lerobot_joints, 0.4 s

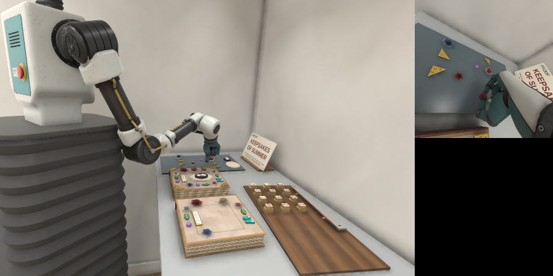R joints 18 4 90 21 -75 -27, 531 -208 45, 0 0 -100, 89 46 0, 9, tips 18 29 107, 18 62 108, 6 45 63, -10 42 56, -22 42 51. Torso joints 462. Base. Camera -304 -778 398, 80 56 -23, 58 -81 5
{"j1.pos": 18.2, "j2.pos": 4.2, "j3.pos": 90.2, "j4.pos": 20.5, "j5.pos": -74.9, "j6.pos": -26.9, "grip.pos": 10, "thumb_x.pos": 17.6, "thumb_y.pos": 29.3, "thumb_z.pos": 107.0, "index_x.pos": 18.0, "index_y.pos": 62.5, "index_z.pos": 108.1, "middle_x.pos": 6.4, "middle_y.pos": 44.9, "middle_z.pos": 63.0, "ring_x.pos": -10.3, "ring_y.pos": 42.1, "ring_z.pos": 56.4, "little_x.pos": -21.8, "little_y.pos": 41.6, "little_z.pos": 51.3, "t1.pos": 462.3, "forward.pos": 0.0, "left.pos": 0.0, "turn_left.pos": 0.0}

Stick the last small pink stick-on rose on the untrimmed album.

{"j1.pos": 20.2, "j2.pos": 16.9, "j3.pos": 91.0, "j4.pos": 41.0, "j5.pos": -82.5, "j6.pos": -38.9, "grip.pos": 0, "thumb_x.pos": 17.5, "thumb_y.pos": 34.1, "thumb_z.pos": 104.6, "index_x.pos": 18.4, "index_y.pos": 56.0, "index_z.pos": 105.2, "middle_x.pos": 6.4, "middle_y.pos": 44.9, "middle_z.pos": 62.9, "ring_x.pos": -10.6, "ring_y.pos": 42.5, "ring_z.pos": 56.0, "little_x.pos": -21.2, "little_y.pos": 40.7, "little_z.pos": 52.0, "t1.pos": 462.3, "forward.pos": 0.0, "left.pos": 0.0, "turn_left.pos": 0.0}
